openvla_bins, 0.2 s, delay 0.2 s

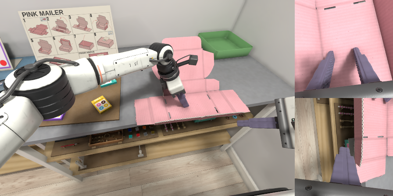R 341 92 474, -29 19 94, 5 -98 22, 0. L 159 9 579, 46 55 70, 10 75 -66, 43. Base. Head -9 49. Camera 1259, 0 -66 -75

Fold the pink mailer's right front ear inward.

131 122 136 128 128 125 0 128 128 128 128 128 128 87 128 128 128 128 128
